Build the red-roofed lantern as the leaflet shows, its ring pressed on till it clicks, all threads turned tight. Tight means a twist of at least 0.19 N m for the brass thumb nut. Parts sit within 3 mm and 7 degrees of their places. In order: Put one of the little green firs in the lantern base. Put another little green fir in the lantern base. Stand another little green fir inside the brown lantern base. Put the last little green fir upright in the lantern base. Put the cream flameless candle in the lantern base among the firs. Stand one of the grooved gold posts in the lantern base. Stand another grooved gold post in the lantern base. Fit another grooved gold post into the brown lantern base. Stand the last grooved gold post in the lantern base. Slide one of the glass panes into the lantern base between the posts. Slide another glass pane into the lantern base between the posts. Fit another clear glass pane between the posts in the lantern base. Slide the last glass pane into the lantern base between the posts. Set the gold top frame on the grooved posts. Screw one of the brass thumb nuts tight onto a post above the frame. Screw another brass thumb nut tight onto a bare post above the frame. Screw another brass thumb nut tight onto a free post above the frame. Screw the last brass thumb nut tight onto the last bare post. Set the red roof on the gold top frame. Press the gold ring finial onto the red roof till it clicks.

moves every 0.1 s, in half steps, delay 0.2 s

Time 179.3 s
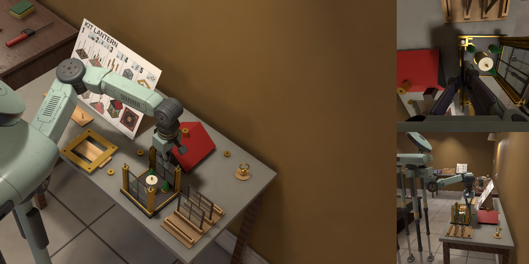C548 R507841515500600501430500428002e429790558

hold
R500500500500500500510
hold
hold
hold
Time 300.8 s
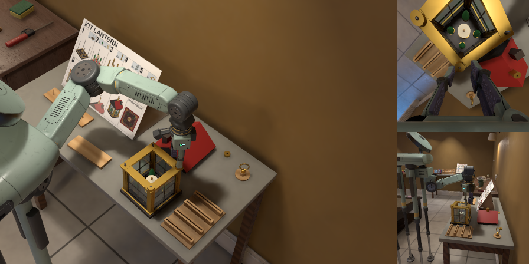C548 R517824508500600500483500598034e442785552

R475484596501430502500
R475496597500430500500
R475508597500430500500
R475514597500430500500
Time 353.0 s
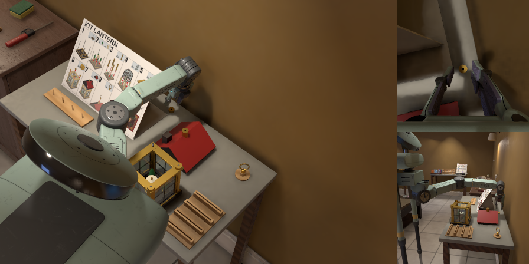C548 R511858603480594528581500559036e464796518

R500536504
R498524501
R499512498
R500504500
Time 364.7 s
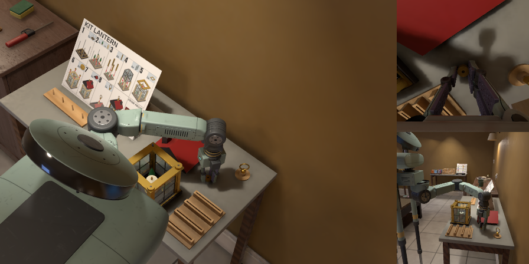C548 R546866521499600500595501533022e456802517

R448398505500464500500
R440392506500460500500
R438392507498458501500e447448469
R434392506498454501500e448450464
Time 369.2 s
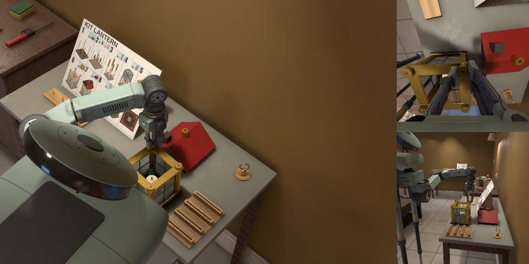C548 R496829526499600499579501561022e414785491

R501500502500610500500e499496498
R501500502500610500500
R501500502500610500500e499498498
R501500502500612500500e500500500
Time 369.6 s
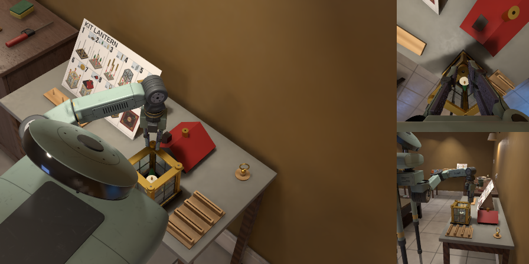C548 R495829526499600500599501487022e414785491

R501500502500612500500e499494498
R501500502500610500500e498504501
R501500502500610500500e499494496
R501500502500610500500e499498498
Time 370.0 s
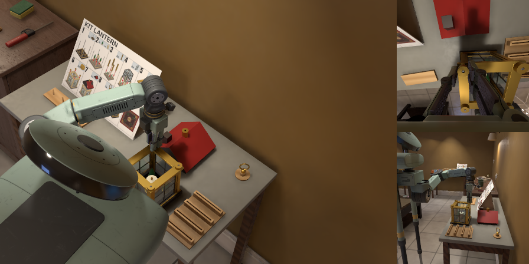C548 R496829526499600500561501421022e414785491

R501500502500610500500e500500500
R503500501500612500500e500498500
R503502501500610500500
R502502499500610500500e499496498
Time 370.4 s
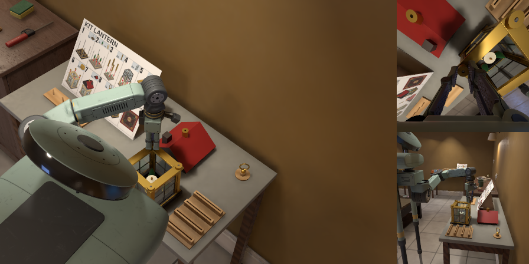C548 R496829526500600501487501401022e414785491

R500502500500612500500e502498499
R500502500500608500500e501494497
R500502500500610500500e501504502
R500502500500612500500e501504502
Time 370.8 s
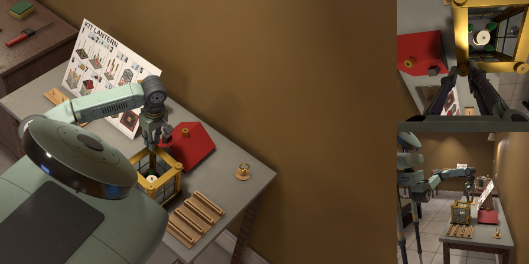C548 R496829526500600501421501439022e414785491

R500502500500612500500e500500500
R500502500500610500500
R500502500500612500500e499496498
R500502500500602500500e502496499
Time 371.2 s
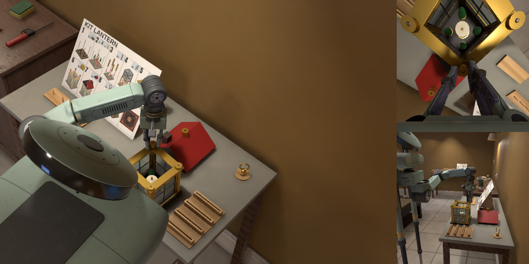C548 R496829526501600500401501511022e414786491

R500502500500568500500
R500502500500528500500
hold
hold
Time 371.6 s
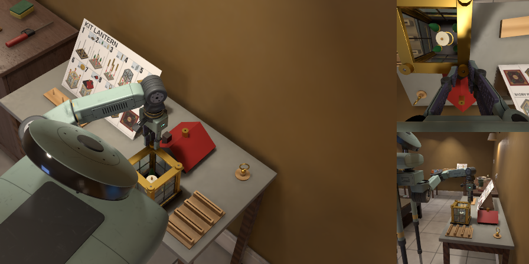C548 R496829526501600499429501570022e414786491

R500500500500486500510
R500498500500468500509
R500498500500432500500
R501498502500402500500
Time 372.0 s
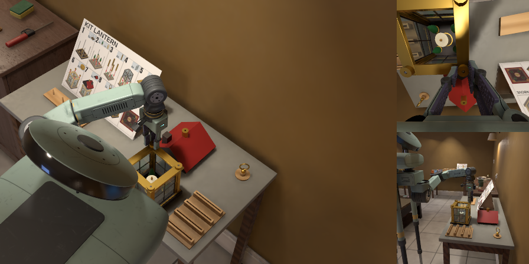C548 R496829526501600499429501570023e414786491

R501500502500384500500e502448478
R500500500500382500500e503454480
R498500501500384500500e501482491
R498500501500384500500e501494497
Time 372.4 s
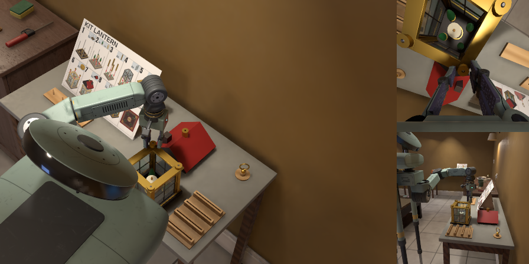C548 R496829526501600500401501517031e414779489

R501500502500382500500e500500500
R500500500500384500500e499506503
R500500500500384500500e499504503
R498500501500384500500e501502502
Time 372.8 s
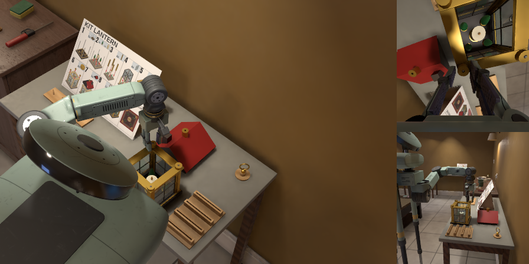C548 R496829526500600500421500439031e415776487

R500500500500384500500e501494497
R500500500500384500500e500500500
R498500501500384500500e499496498
R498500501500382500500e500502500
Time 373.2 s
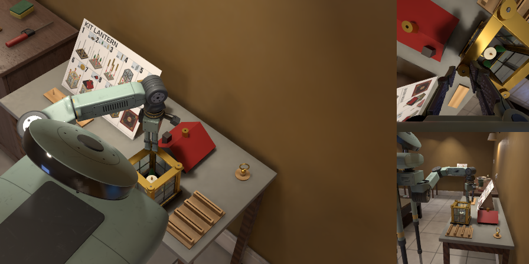C548 R496829527500600500491500400031e415776487

R499500498500382500500e501496497
R501500497500384500500e500500500
R499498498500384500500e499496498
R500500500500382500500e500508504
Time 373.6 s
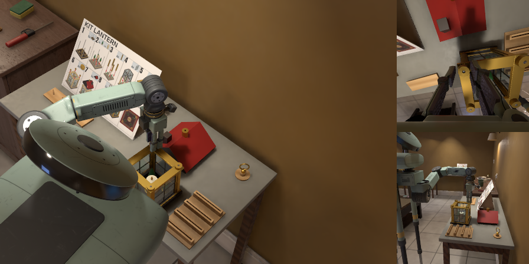C548 R496829526500600500567500426031e415776487

R500500500500382500500e502498499
R500500500500384500500e501504502
R499500498500382500500e500492496
R500500500500382500500e501502502
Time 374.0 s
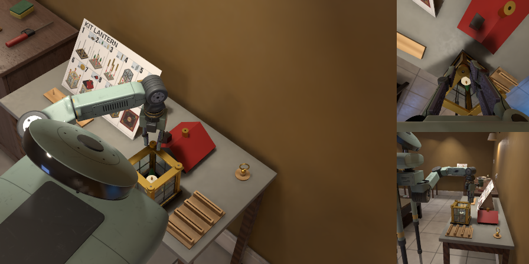C548 R496829526500600500600500498031e415776487

R500500500500382500500e500500500
R500500500500390500469e500510504
R500500500500424500500
R500500500500460500500
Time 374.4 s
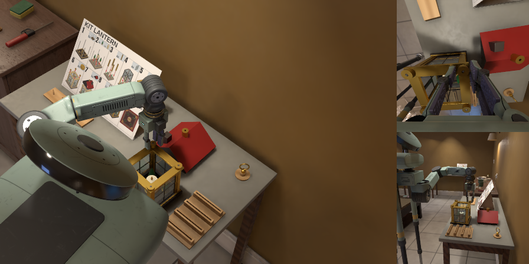C548 R496829526500600500568500574031e415776487

R500500500
hold
R500500500500500500500
hold
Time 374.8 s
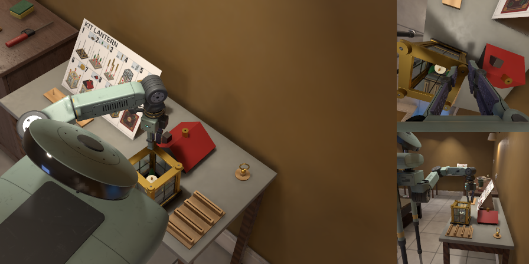C548 R496829526500600500537500593023e414776487

R500500500500506500500
R500500500500544500500e498524511
R500500500500584500500
R500500500500606500500
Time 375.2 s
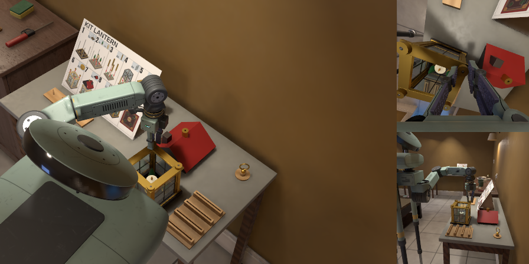C548 R496829526500600500538500592022e415776487

R500500500500610500500
R500500500500610500500e500516506
R498500501500610500500
R498500501500612500500e500500500
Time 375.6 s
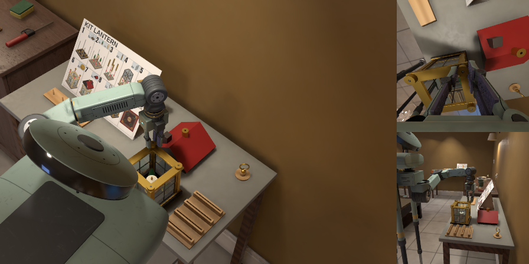C548 R496829526500600500588500548022e414784491

R498500501500612500500e500498500
R498500501500612500500e500488496
R498500501500612500500e499498498
R498500501500612500500e501506502
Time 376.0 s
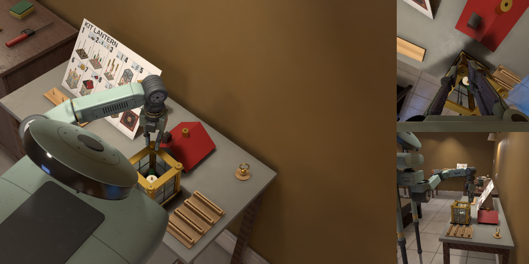C548 R496829526500600500596500472022e414785491

R498500501500612500500e500500500
R499500503500612500500
R499500503500612500500e499496498
R499500503500610500500e499498498
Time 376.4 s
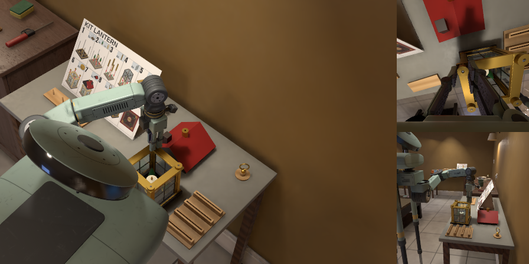C548 R496829526500600500548500412022e414785491

R501500502502612499500e499494496
R501500502500610500500e500500500
R501500502500610500500e499508503
R501500502502610499500e499500498
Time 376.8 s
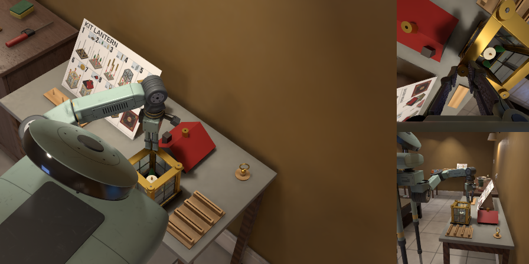C548 R496829526500600500471500404022e414785491

R501500502500612500500
R501500502500614500500e499496498
R501500502500610500500e497500499
R501500502500610500500e498488494
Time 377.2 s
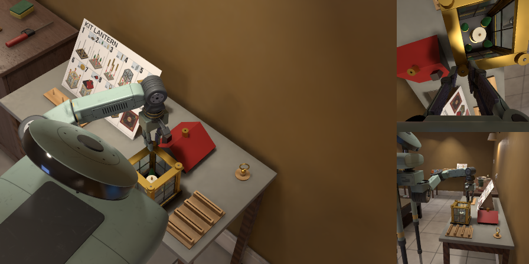C548 R496829526500600500412500453022e414786491

R501500502500610500500e500500500
R500500500500612500500
R500500500500606500500
R502500499500568500500
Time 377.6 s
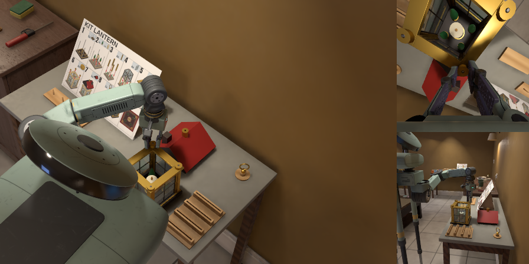C548 R496829526500600500404500528022e414785491

R502500499500526500500
hold
hold
R502500499500486500510
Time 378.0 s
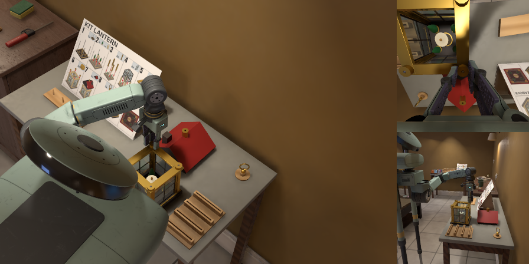C548 R496829526500600500430500571022e414791493

R502500499500468500509
R502500499500434500500e498470488
R501500502500404500500
R499500503500386500500
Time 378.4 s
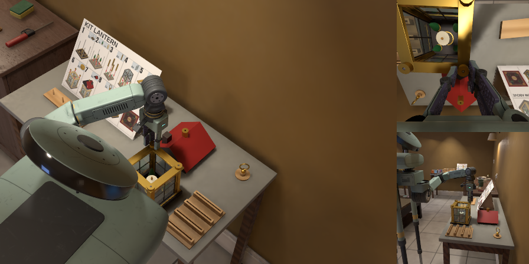C548 R496829526500600500423500564027e415789493

R498500501501386497500
R498500501502384499500
R500500500500384500500e501470487
R500500500500382500500e501480491
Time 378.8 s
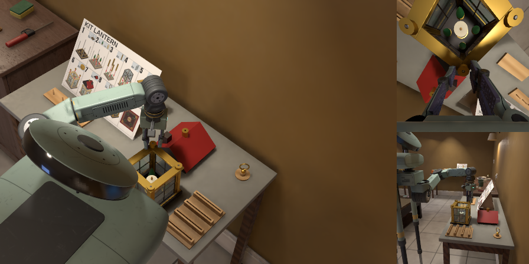C548 R496829526500600500400500495031e414781489

R500500500499382498500e499496498
R498500501500384500500e499496498
R498500501500384500500e500502500
R500500500500384500500e499498498
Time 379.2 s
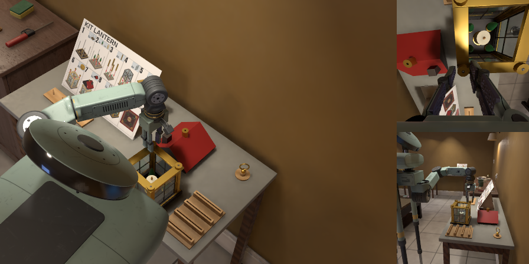C548 R496829526500600501435500424031e414777487

R500500500500384500500e500500500
R500500500500384500500e502496499
R500500500500384500500e500500500
R500498500500384500500e499496498
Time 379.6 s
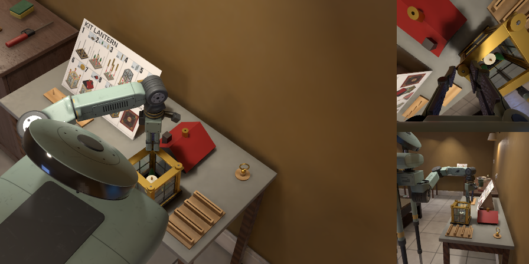C548 R496829526500600500512500401031e415776487

R500500500500386500500e497508503
R499500498500384500500e499498498
R499500498500384500500e499506503
R499500498500384500500e501494497
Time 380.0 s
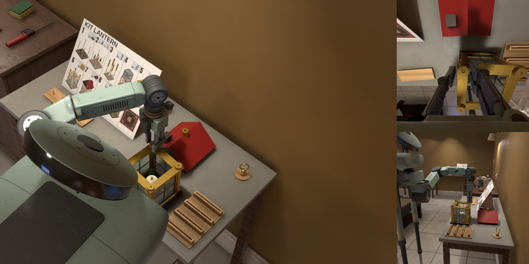C548 R496829526500600500581500442031e415776487

R500500500500382500500e501504502
R500500500500382500500e500492496
R500500500500386500500e501504502
R500500500500382500500e500500500
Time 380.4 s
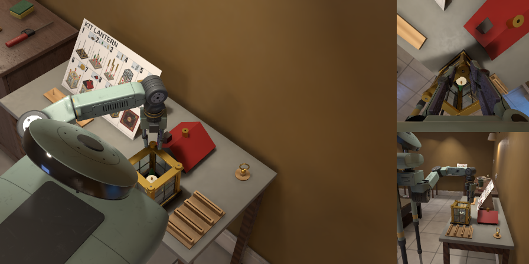C548 R495829526500600500598500521031e415776487

R502500499500388500469e498512505
R500500500500422500500
R500500500500462500500
R500500500500486500500
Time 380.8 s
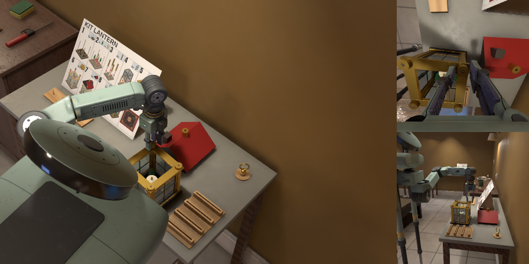C548 R496829526500600500553500585031e414777487

R500500500
hold
hold
hold
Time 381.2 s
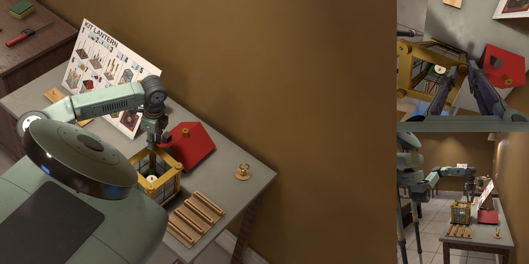C548 R495829526500600500537500593023e414776487

hold
R500500500500544500500
R500500500500588500500e499540520
R500500500500610500500
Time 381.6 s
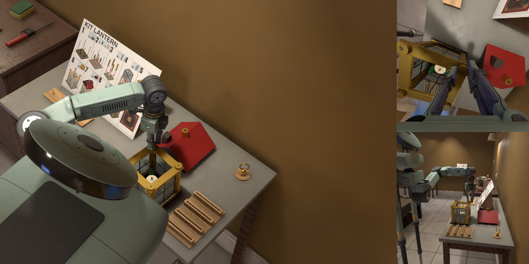C548 R495829526500600500537500593022e414776487

R500500500500612500500
R500500500500614500500e500516506
R500500500500610500500
R500500500500612500500e502496499
